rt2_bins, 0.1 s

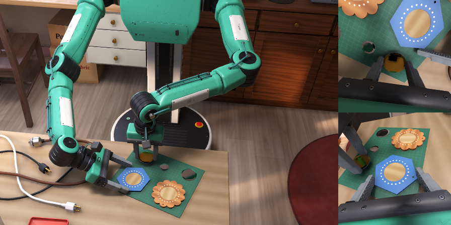R 771 -26 19, -8 84 -53, 100 9 -1, 91. L 686 25 33, -1 0 -100, 1 -100 0, 49. Camera 1494 163 919, -76 -6 -65, -10 99 2

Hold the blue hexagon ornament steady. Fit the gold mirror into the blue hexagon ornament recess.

0 128 128 128 128 128 128 58 141 125 131 128 128 128 150
